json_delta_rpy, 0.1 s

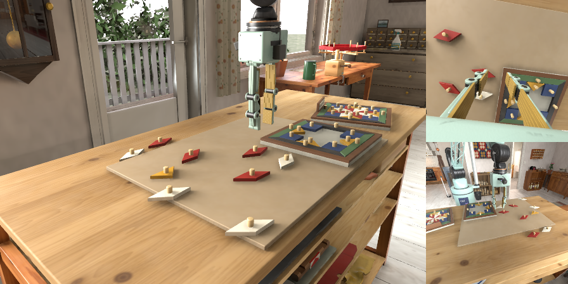R 658 350 931, -1 -2 -100, -1 -100 2, 56. Camera 152 1122 1198, 63 -70 -35, -75 -67 -2

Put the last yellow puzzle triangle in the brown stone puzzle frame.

{"arm": {"position": {"x": 5.8, "y": 27.2, "z": 0.0}}}
